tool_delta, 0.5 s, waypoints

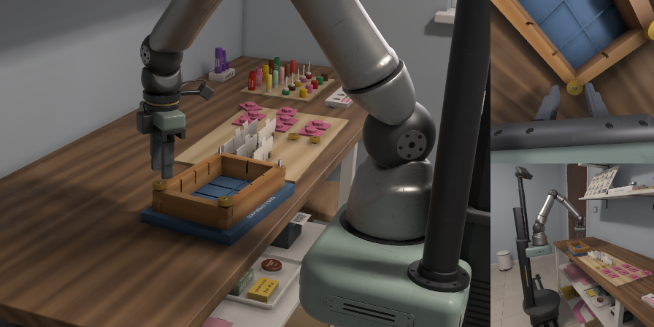R -139 532 1356, 0 100 0, 49 0 -87, 38. Base. Camera 639, 1 36 93, 100 -4 0

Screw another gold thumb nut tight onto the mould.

R610436490500500441505 B500500500
